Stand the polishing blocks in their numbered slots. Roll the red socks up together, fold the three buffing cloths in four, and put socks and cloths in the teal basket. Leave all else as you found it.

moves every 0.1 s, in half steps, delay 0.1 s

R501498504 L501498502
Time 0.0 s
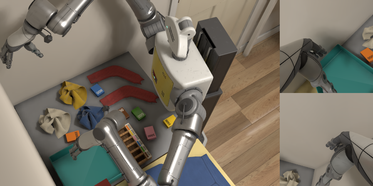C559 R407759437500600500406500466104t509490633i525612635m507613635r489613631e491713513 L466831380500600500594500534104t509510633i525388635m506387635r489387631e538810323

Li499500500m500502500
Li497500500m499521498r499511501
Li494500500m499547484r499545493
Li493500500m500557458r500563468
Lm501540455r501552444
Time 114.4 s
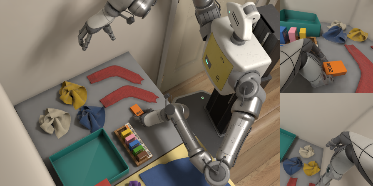C559 R475758462500600500406500466104t509490633i525612635m507613635r489613631e559713537 L522875445458572555580501560022t514478634i516426635m507453572r489456564e600832354

L501460504492500496500t501486497m500499497
L499434503487500492500t501486497r500499498
L497414503481500487500t501486497m500499499
L494418500476500485500t501486497m500499499r500498499
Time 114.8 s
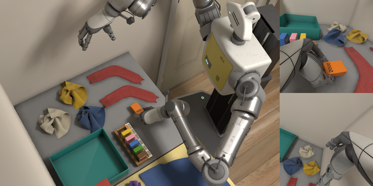C559 R475758462500600500406500466104t509490633i525612635m507613635r489613631e559713537 L522868445460576552580501561022t514477634i516426635m507452568r489455561e596826355

L490438495471500482500t501486497
L484460491470500480500t501486497
L482472489468498481500t501486497
L481476487468498481500t500486497
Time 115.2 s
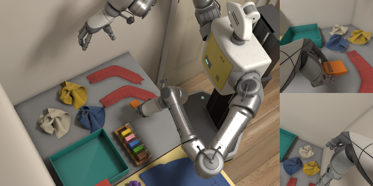C559 R475758462500600500406500466104t509490633i525612635m507613635r489613631e559713537 L520856443469588536580503560023t514477634i516426635m507451567r489453560e585811359

L483476487468500479500t500486497
L483478487468500479500t500486497
L481478487468498481500t500486497
L481478487468498481500t500486497
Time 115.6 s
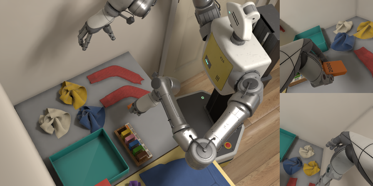C559 R475758462500600500406500466104t509490633i525612635m507613635r489613631e559713537 L516852439482597515580506560023t514477634i516426635m507451567r489453560e576801365

L481478487468498481500t500486497
L481482487468500481500t500486497e464452544
L480484486468500481500t500486497e469442544
L480484484468500481500t500486497e472436548
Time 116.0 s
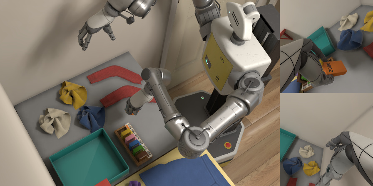C559 R475759462500600500406500466104t509490633i525612635m507613635r489613631e559713538 L513848435495600493580508559023t514477634i516426635m507451567r489453560e568792374

L479486482468498481500t500486497e473438551
L478486480468498481500t500486497e474440555
L477490480468498481500t500486497e475448557
L476492479468500481500t500486497e476454561
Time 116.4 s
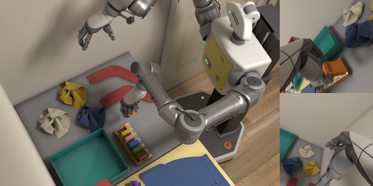C559 R475758462500600500406500466104t509490633i525612635m507613635r489613631e559712538 L509845430509595471581510558023t514477634i516426635m507451567r489453560e563779384

L476492479468500481500t500486497e477460563
L478494480469500483500t500486497e476466565
L482500483469498483500t500486497e474476568
L485524486474500486500t500486497e474486568
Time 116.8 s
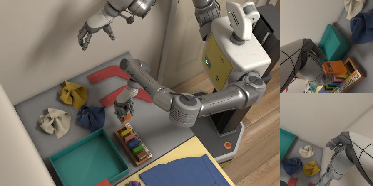C559 R475758462500600500406500466104t509490633i525612635m507613635r489613631e559713538 L504844424522584451582511556023t514477634i516426635m507451567r489453560e558770397

L488552489482500489500t500486497e473508558
L493560492489500493500t500486497e476528535
L497552497495500497500t500486497
L502532499t500486497
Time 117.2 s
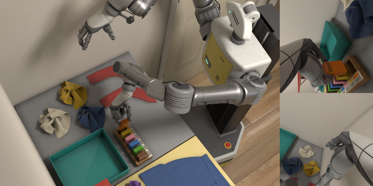C559 R475758462500600500406500466104t509490633i525612635m507613635r489613631e559712538 L501852422529574440583512555023t514477634i516426635m507451567r489453560e553770408

Lt500486497
L503500501t500486497
L503498501t500486497
Lt500486497
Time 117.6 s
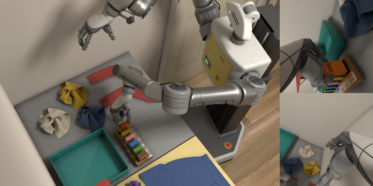C559 R475758462500600500406500466104t509490633i525612635m507613635r489613631e559712538 L501856421529574439583512555023t514477634i516426635m507451567r489453560e552773409

L502502499t500486497
L502504499t500486497
L502506499t500486497
L502506499t500486497
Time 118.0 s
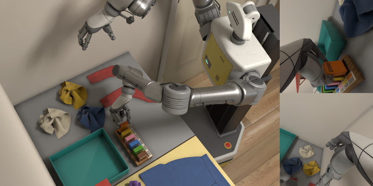C559 R475759462500600500406500466104t509490633i525612635m507613635r489613631e559713538 L501857421529574439583512555023t514477634i516426635m507451567r489453560e552773409

L502508499499500498500t500486497
L503508501t500486497
L501506502501500496500t499486497
L500506500502500493500t499486497
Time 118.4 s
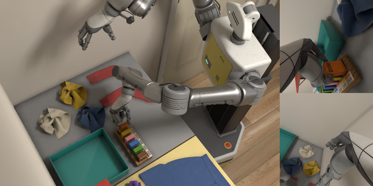C559 R475758462500600500406500466104t509490633i525612635m507613635r489613631e559713538 L501859421530573439583512554023t514477634i516426635m507451567r489453560e552775409

L497506499501500491500t499486497
L496508499499500490500t499486497
L494508502499500490500t499486497
L494508502501500489500t499486497
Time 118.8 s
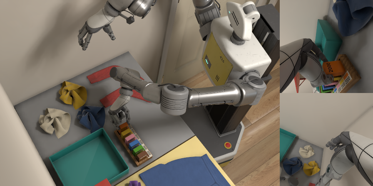C559 R475758462500600500406500466104t509490633i525612635m507613635r489613631e559713538 L500860421534572439584507555023t514477634i516426635m507451567r489453560e551777410

L496508501501500491500t499486497
L499510498t499486497
L501510497t499486497
L502510499500500500500t499486497
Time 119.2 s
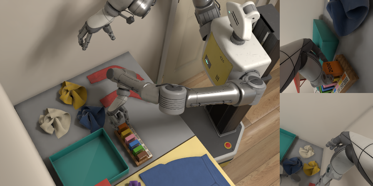C559 R475759462500600500406500466104t509490633i525612635m507613635r489613631e559712538 L499862421539569439584501555023t514477634i516426635m507451567r489453560e550779411

L502508499501500497500t499486497
L502498499500500500500t499486497
Lt499486497
L502498499t499486497
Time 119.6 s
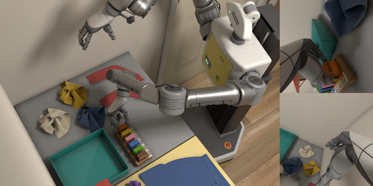C559 R475758462500600500406500466104t509490633i525612635m507613635r489613631e559712538 L499863421539569439584501555023t514477634i516426635m507451567r489453560e550780411

Lt499486497
Lt499486497
Lt499486497
Lt499488498i502512497
Lt500495499i501505499
Lt500501500i500499500
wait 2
Lt500500499i500499500
